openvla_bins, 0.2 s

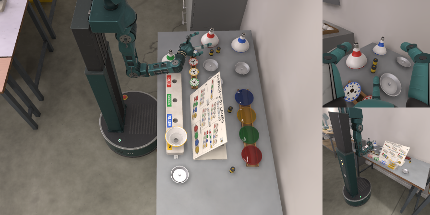R 259 -401 2000, 86 -38 35, 44 89 -10, 129, tips 0 -73 152, 63 36 152, -63 36 152. Base. Camera 1741, -3 -47 -88

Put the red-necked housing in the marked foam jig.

142 97 156 112 137 90 222 128 128 128 128 128 128 128 128 128 128 128 128
